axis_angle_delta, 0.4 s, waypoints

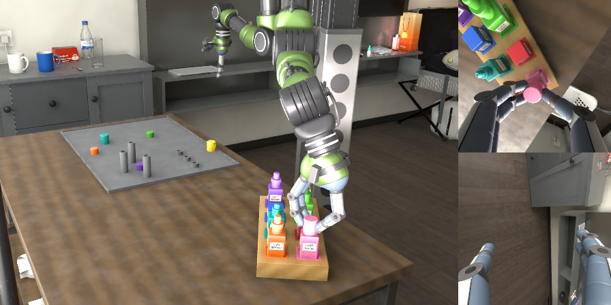R 224 -539 156, 26 -58 -77, 31 -71 63, 126, tips 0 -75 146, 12 74 147, -12 74 147. L 158 808 108, 10 -11 -99, -66 74 -15, 18, tips 0 17 144, 12 -19 146, -12 -17 146. Base. Camera 430 1627 574, -12 -92 -36, -99 12 2

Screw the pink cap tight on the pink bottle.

right position: 0.0 0.0 0.0
left position: 0.0 0.1 0.0; rotation: 0.02 0.00 -1.00 31.5; gripper: 0.3; thumb: 0.0 -1.5 -0.6; index: 0.0 1.3 -0.4; middle: 0.0 1.2 -0.4
base: 0.0 0.0 0.0
